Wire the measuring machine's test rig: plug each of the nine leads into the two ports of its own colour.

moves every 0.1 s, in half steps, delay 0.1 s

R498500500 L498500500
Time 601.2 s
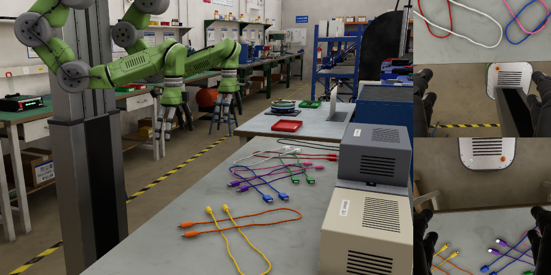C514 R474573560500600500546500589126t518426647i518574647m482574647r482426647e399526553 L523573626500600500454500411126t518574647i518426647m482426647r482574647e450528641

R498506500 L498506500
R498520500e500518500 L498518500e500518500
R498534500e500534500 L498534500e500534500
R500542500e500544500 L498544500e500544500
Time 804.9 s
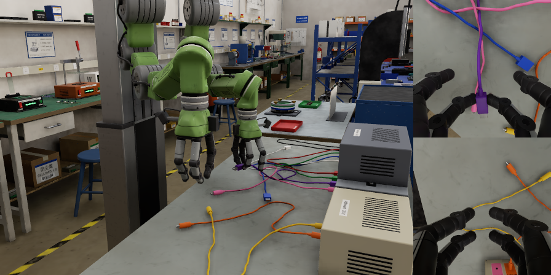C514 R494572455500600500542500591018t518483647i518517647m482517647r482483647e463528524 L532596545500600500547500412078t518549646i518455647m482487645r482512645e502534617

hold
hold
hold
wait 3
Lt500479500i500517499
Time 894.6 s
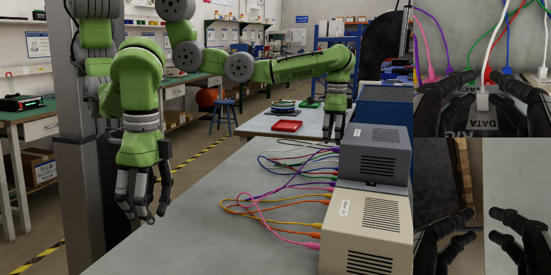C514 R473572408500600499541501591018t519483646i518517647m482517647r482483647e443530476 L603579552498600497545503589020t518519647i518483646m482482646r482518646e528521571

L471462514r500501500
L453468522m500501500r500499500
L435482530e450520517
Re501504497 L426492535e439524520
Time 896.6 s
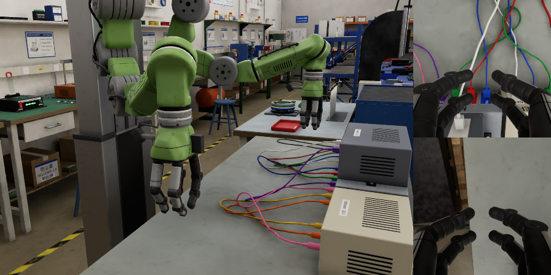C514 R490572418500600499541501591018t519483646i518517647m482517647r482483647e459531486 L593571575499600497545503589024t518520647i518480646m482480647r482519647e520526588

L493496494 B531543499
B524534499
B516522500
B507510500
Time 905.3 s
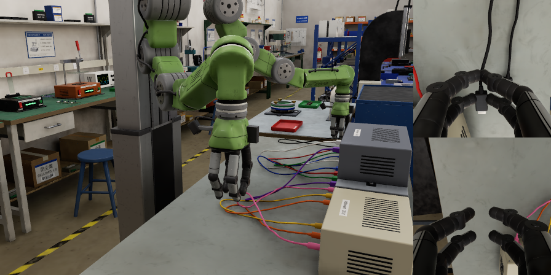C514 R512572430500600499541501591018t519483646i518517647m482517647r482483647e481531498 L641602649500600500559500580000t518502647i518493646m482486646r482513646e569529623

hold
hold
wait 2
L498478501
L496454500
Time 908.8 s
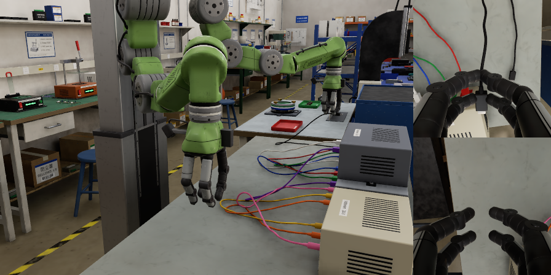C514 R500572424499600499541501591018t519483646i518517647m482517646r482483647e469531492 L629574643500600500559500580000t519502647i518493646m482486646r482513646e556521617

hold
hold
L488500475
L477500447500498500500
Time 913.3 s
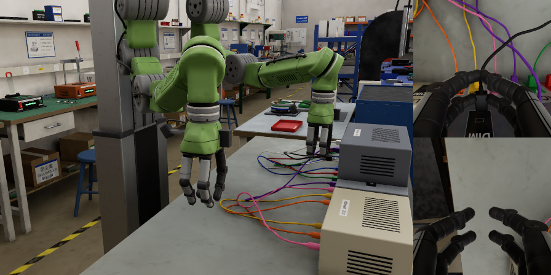C514 R499572424500600500541501591018t519483646i518517647m482517646r482483647e468531492 L580580515498600502546500589000t519502647i518493646m482486646r482513646e528523570

hold
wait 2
L501496497
L506494493
L506494493
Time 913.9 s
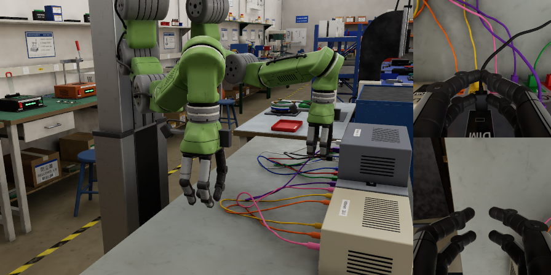C514 R499572424500600500541501591018t519483646i518517647m482517647r482483647e469531492 L580579514498600501546500589000t519502647i518493646m482486646r482513646e529523570

L506496495
L507498497
L510498498
L512498497
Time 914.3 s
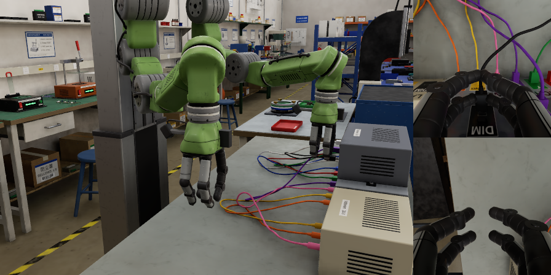C514 R499572424500600500541501591018t519483646i518517647m482517647r482483647e469531492 L582579513498600502546499589000t519502647i518493646m482486646r482513646e530522568

L512498497
hold
hold
L506498499
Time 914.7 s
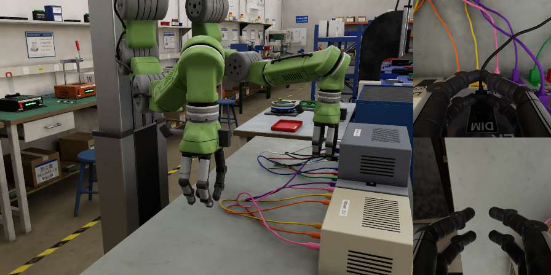C514 R499572424500600499541501591018t519483646i518517647m482517646r482483647e468531492 L583579512498600502546499589000t519502647i518493646m482486646r482513646e532521567

hold
L504498500
hold
hold
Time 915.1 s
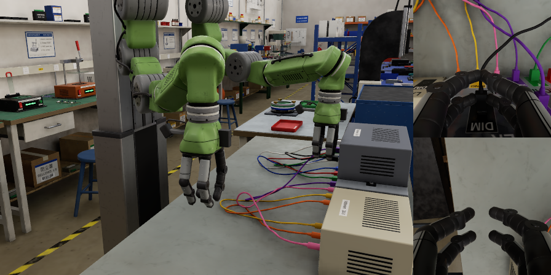C514 R499572424500600499541501591018t519483646i518517647m482517647r482483647e469531492 L583579512498600502546499589000t519502647i518493646m482486646r482513646e532521567

L506498499
L510498498
L515496495
L519496493e513500490
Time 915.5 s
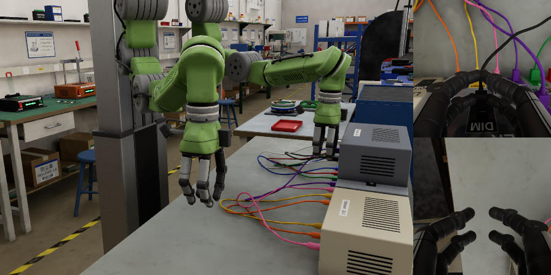C514 R499572424500600499541501591018t519483646i518517647m482517647r482483647e469531492 L584579512497600502546499589000t519502647i518493646m482486646r482513646e532521567

L519496493e512502492
hold
L512496497
L510496498
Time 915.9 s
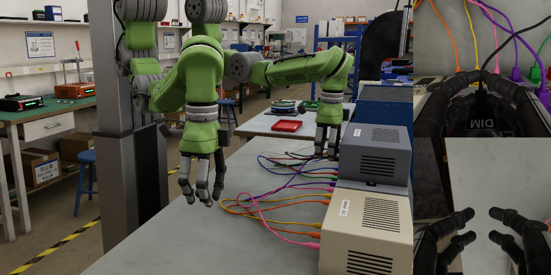C514 R498571424500600499541501591018t519483646i518517647m482517646r482483647e469531492 L585579512497600502546499589000t519502647i518493646m482486646r482513646e534522566

L503496501
L495496504
L495496504
hold
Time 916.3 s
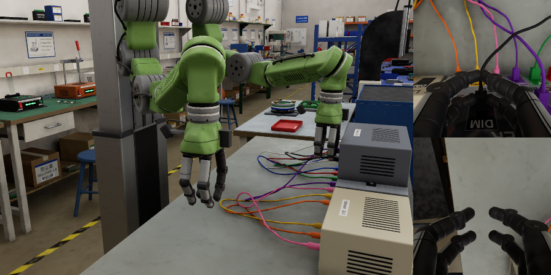C514 R499572424500600500541501591018t519483646i518517647m482517647r482483647e469531491 L584579512498600502546500589000t519502647i518493646m482486646r482513646e533522567

hold
hold
hold
hold
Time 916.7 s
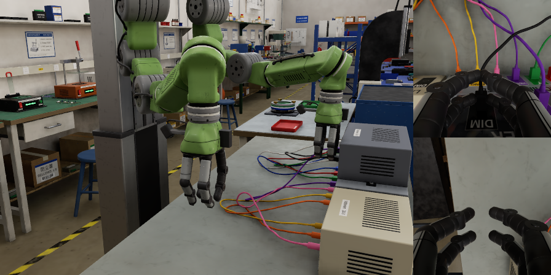C514 R499572424500600500541501591018t519483646i518517647m482517647r482483647e469531492 L584579512498600502546500589000t519502647i518493646m482486646r482513646e532522567

Lt500470478i500541468m500541473r500460472
L499498503t500480486i500530479m500531482r500469482
Lt500502496i500506494m500510495r500491495
Lt500518500i500487500m500494501r500508501
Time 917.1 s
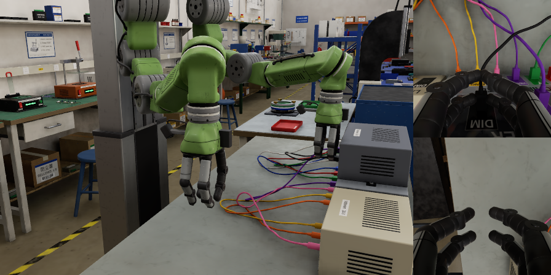C514 R499572424500600500541501591018t519483646i518517647m482517647r482483647e468531492 L584579512498600502546500589000t519503646i518493646m482485646r482513646e532522567

Lt500520501i500483502m500492501r500510501
L497494504i500484503m500491501r500511501
L494476507t500507501m500494501r500506501
L490458516t500501500m500498500r500502500
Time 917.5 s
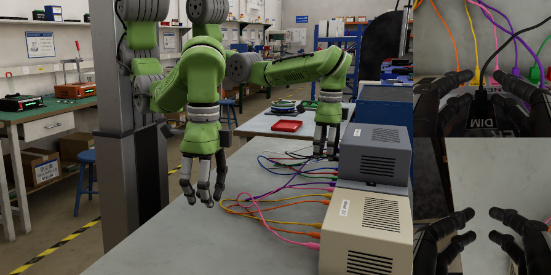C514 R499572424500600500541501591018t519483646i518517647m482517647r482483647e468531492 L584578512498600502546499589027t519522647i518479647m482478647r482523647e532522567

L487460548500498500500i500499500r500499500
L490476582500496500500m500501500
L505490606501488502500
L524498612501478502500
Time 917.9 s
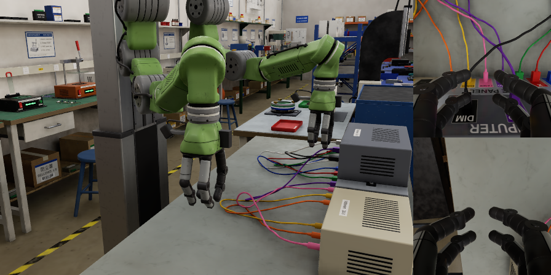C514 R499572424500600500541500591018t519483646i518517647m482517647r482483647e469531492 L582571523499600501544500590029t519523647i518477647m482477647r482523647e528520573

L537502613501472502500
L543504610500470500500
L546504609500468500500
L545504609502468499500
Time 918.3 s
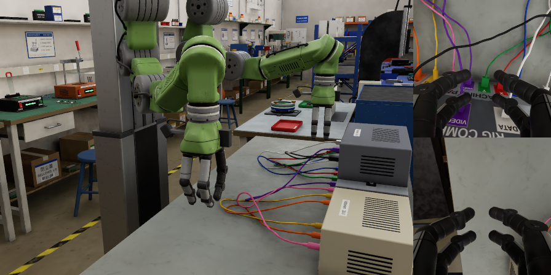C514 R499572424500600500541501591018t519483646i518517647m482517647r482483647e469531492 L590572546498600500525501597029t519523647i518477647m482477647r482523647e526521583

L545502609502468499500
L545502609502470499500
L545502609502470499500
L545502609502468499500
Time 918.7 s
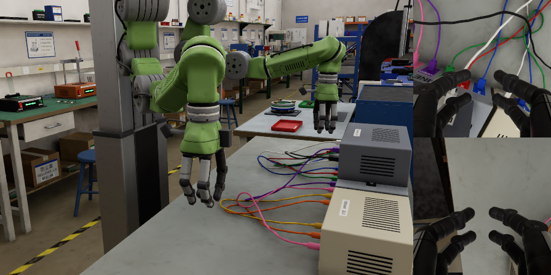C514 R499572424500600500541501591018t519483646i518517647m482517647r482483647e469531492 L599573568498600499503501600029t519523647i518477647m482477647r482523647e527521590

L545502609501468497500
L544502608501468497500
L544502608502470499500
L544502608502470499500
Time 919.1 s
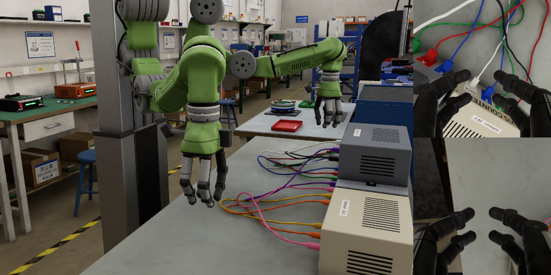C514 R499572424500600500541501591018t519483646i518517647m482517647r482483647e469531492 L609573590498600499480501598029t519523647i518477647m482477647r482523647e532521595

L546502607503468496500
L546502607503468496500
L545502609502468499500
L544502608502470499500
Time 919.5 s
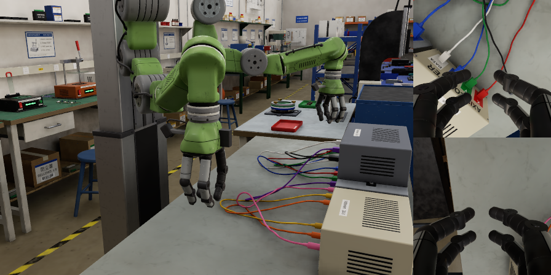C514 R499572424500600499541501591018t519483646i518517647m482517646r482483647e469531492 L618574612499600499459500591029t519523647i518477647m482477647r482523647e541519602

L546502607503470496500
L544506603503470496500
L537530589503474496500
L528558569501480497500
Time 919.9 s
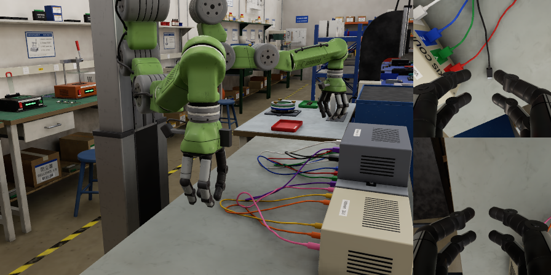C514 R499572424500600499541501591018t519483646i518517647m482517646r482483647e469531492 L627576634499600499441500581029t519523647i518477647m482477647r482523647e552516612

L513584538501488497500
L504592514
L499586498
L498564496
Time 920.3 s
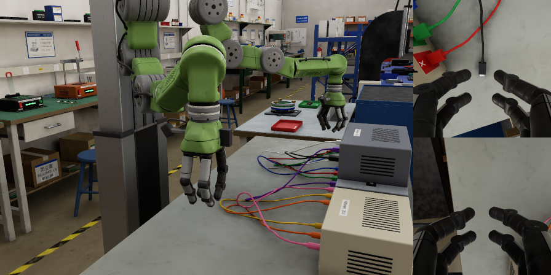C514 R499571424500600499541501591018t519483646i518517647m482517647r482483647e469531492 L630593641499600499435500576029t519523647i518477647m482477647r482523647e558519617

L497536495
hold
hold
hold
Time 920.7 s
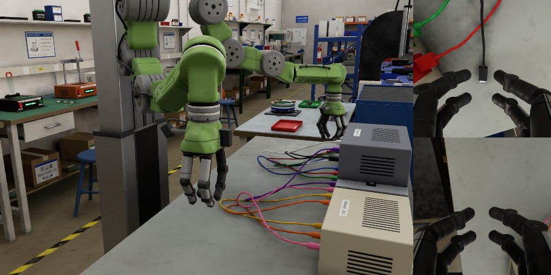C514 R499572424500600499541501591018t519483646i518517647m482517646r482483647e469531492 L630599641500600499435500576029t519523647i518477647m482477647r482523647e558522617

hold
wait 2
L496498497
hold
hold
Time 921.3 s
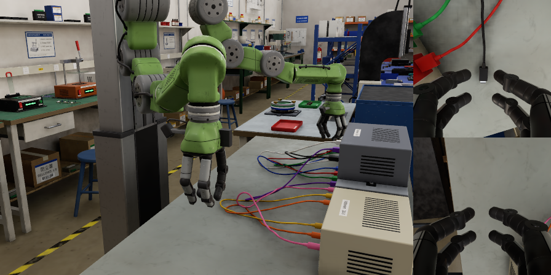C514 R499572424500600499541501591018t519483646i518517647m482517647r482483647e469531492 L630599640500600499435500576029t519523647i518477647m482477647r482523647e558522617

L497498499
hold
L492512497e499494498
Re500496500 L483536492e493508494
L477556489500502500500
L478564490
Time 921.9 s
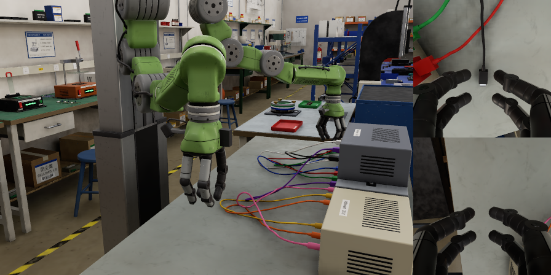C514 R499571424500600499541501591018t519483646i518517647m482517647r482483647e469531492 L629603640500600499435500576029t519523647i518477647m482477647r482523647e557522616

L486558493
L491548495
L497528499
L497512499
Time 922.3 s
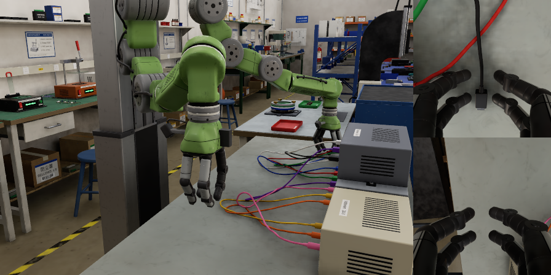C514 R499572424500600499541501591018t519483646i518517647m482517646r482483647e468531492 L626615638499600499436500577029t519523647i518477647m482477647r482523647e557526616

L496506500
hold
hold
Lt500495500i500505500m500505500r500496500
hold
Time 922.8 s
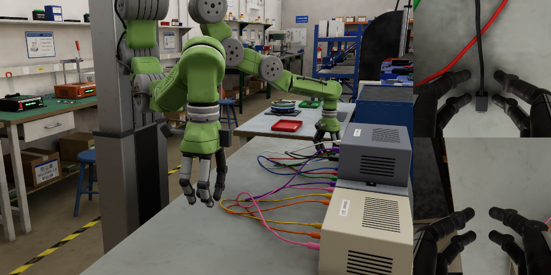C514 R499572424500600499541501591018t519483646i518517647m482517647r482483647e469531492 L626616638500600500436500577029t519522647i518477647m482478647r482522646e557527616

Lt500495500r500495500
Lt500495500i500505500m500505500r500496500
Lt500495500i500505500m500505500r500496500
Lt500495500i500505500m500505500r500496500
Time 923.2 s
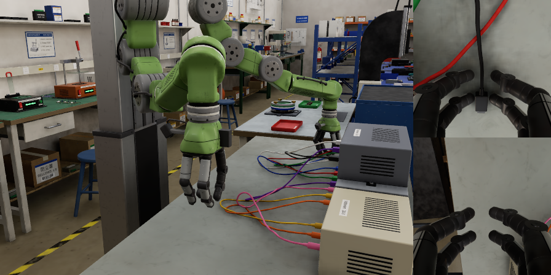C514 R499572424500600499541501591018t519483646i518517647m482517647r482483647e469531492 L626616638500600500436500577020t519518647i518482646m482482646r482518646e557527616

Lt500495500i500505500m500505500r500496500
Lt500495500i500505500m500499500r500501500
Lt500495500i500505500m500499500
Lt500495500i500505500
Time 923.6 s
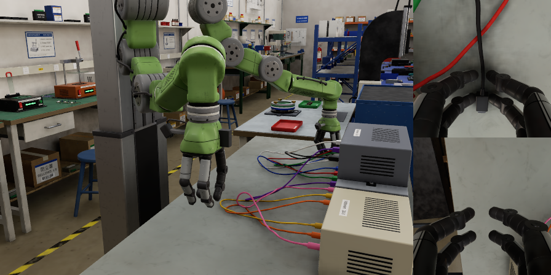C514 R499572424500600499541501591018t519483646i518517647m482517646r482483647e469531492 L626616638500600500436500577007t519511647i518488647m482485647r482517647e557527616

Lt500495500i500505500
Lt500495500i500505500
Lt500495500i500506500
Lt500494499
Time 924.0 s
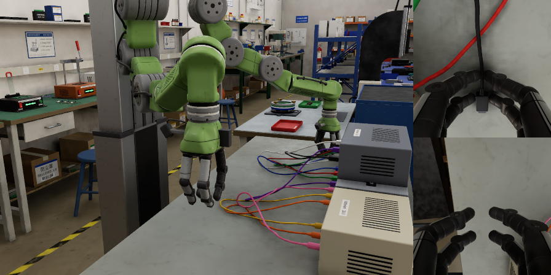C514 R499572424500600499541501591018t519483646i518517647m482517647r482483647e469531492 L626616638500600500436500577001t519508647i518491647m482484647r482517646e557527616

Lt500497499i500504499m500502500r500499500
Lt500485492i500521489m500519492r500481493
Lt500474484i500535477m500535481r500466482
Lt500467477i500544465m500542471r500457472
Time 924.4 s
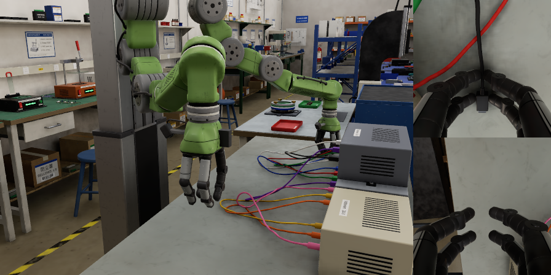C514 R499572424500600499541501591018t519483646i518517647m482517647r482483647e469531492 L626615638500600500436500577000t519507647i518492648m482486646r482516646e557526616

Li500543467
Lt499470479r500459473
L496494500t499472480i500540469
L496478500
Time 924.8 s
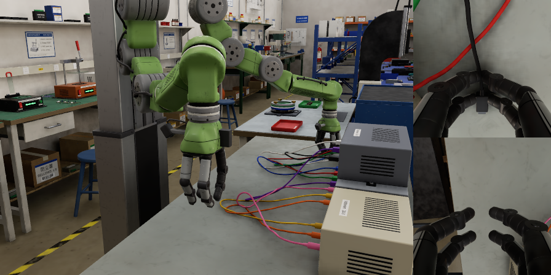C514 R499572424500600499541501591018t519483646i518517647m482517646r482483647e468531492 L626616638500600500436500577000t519503645i518495645m482487645r482514645e557527616

L498460501
L498444501
L498444501t500471480i500541468
L498452501
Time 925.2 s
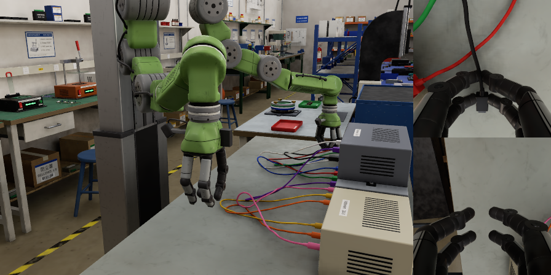C514 R499572424500600499541501591018t519483646i518517647m482517647r482483647e468531492 L626611638500600500436500577000t519503645i518494646m482487645r482514645e555526615

L498470501
hold
L498496501
hold
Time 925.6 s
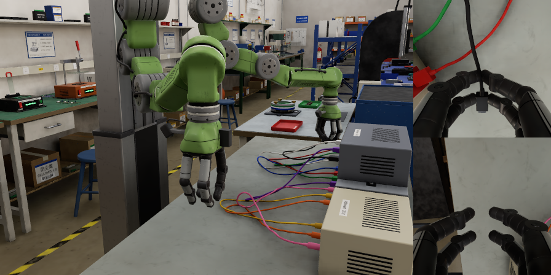C514 R499572424500600499541501591018t519483646i518517647m482517647r482483647e468531492 L626603638500600500436500577000t519503645i518494646m482487645r482514645e554524615

hold
hold
hold
L499468498
L499434498
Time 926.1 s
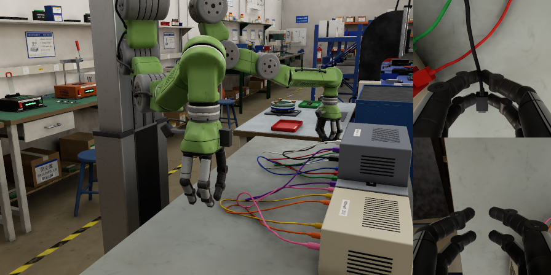C514 R499572424500600499541501591018t519483646i518517647m482517647r482483647e468531492 L625602638500600499436500577000t519503645i518494646m482487645r482514645e554524615

L500402500
L494392496
L487396477500504500500
L479416450501510502500
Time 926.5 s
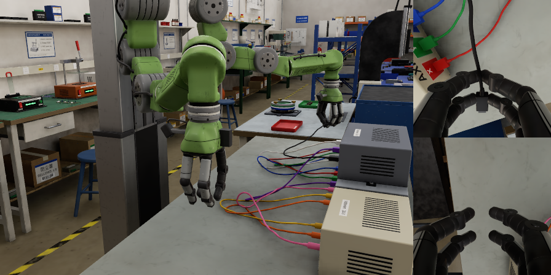C514 R499572424500600499541501591018t519483646i518517647m482517647r482483647e468531492 L626583637501600500436501577000t519503645i518494646m482487645r482514645e552519614

Re502498499 L467450420501518502500e464500462
L459478398500522500500
L455496389500524500500
L455498389500524500500
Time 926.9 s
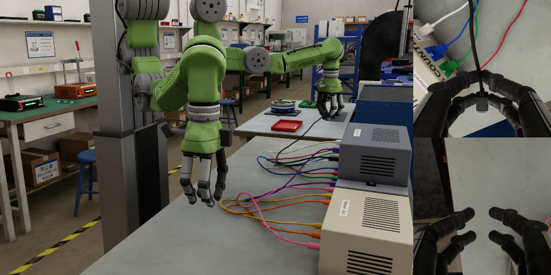C514 R499572424500600499541501591018t519483646i518517647m482517646r482483647e468531492 L619574620502600501446500584000t519503645i518494646m482487645r482514645e544518607

L455500389500524500500
L455500389500524500500
L455500389498522501500
L455498389497522499500
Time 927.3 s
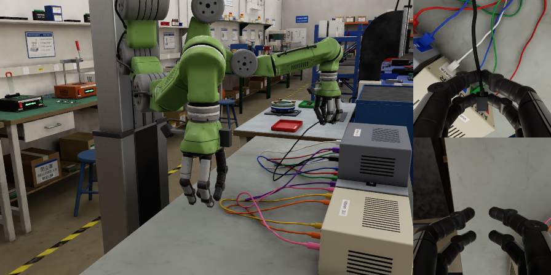C514 R499572424500600499541501591018t519483646i518517647m482517647r482483647e468531492 L610574598503600502461500592000t519503645i518494646m482487645r482514645e533520598

L453498390499524498500
L454500391499524498500
L455500391500524500500
L455500391498524501500
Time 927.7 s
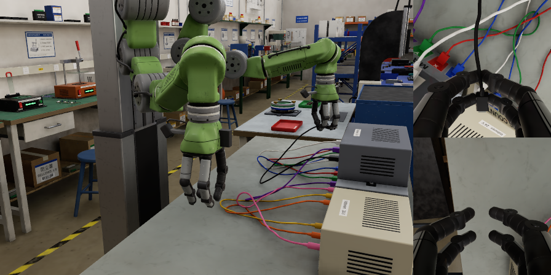C514 R499572424500600499541501591018t519483646i518517647m482517647r482483647e468531492 L602574575505600501476500597000t519503645i518494646m482487645r482514645e525521593

L451498390497524499500
L447498392497524499500
L443500397497524499500
L441500397497522499500
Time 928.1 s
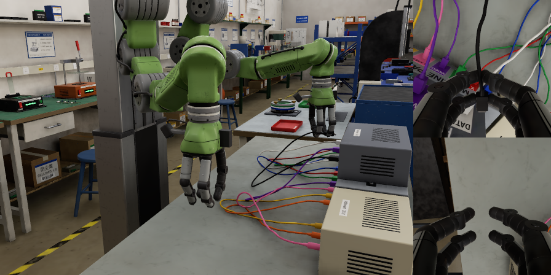C514 R499572424500600499541501591018t519483646i518517647m482517646r482483647e469531492 L592574552506600500493500600000t519503645i518494646m482487645r482514645e521520589

L439498398499522498500
L441498397499524498500
L441498397497524499500
L441500397497524499500
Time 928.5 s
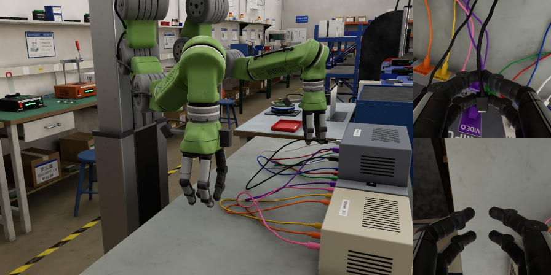C514 R499572424500600499541501591018t519483646i518517647m482517646r482483647e468531492 L580574531507600499509500600000t519503645i518494646m482487645r482514645e519520584

L439500398497524499500
L439498398497524499500
L439498398497524499500
L442498399497524499500
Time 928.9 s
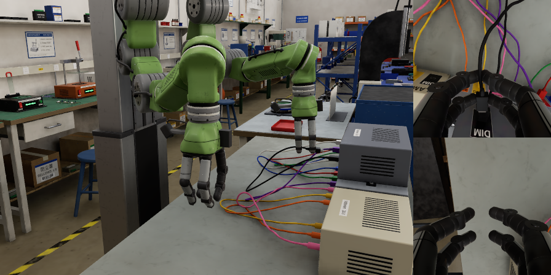C514 R499572424500600499541501591018t519483646i518517647m482517647r482483647e468531492 L569574509508600497525500597000t519503645i518494646m482487645r482514645e519519575

L442500399496524497500
L445504402496522497500
L461526421497518499500
L481550445497512499500
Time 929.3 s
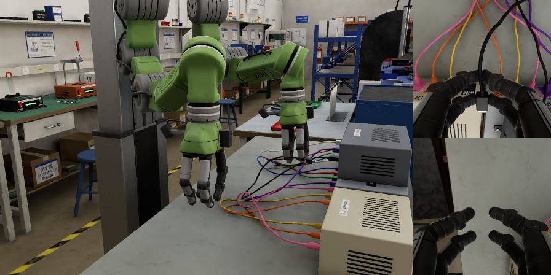C514 R499572424500600499541501591018t519483646i518517647m482517647r482483647e468531492 L558575489509599496540500592000t519503645i518494646m482487645r482514645e519518563

L499568470
L509572487
L515574495
L516574497
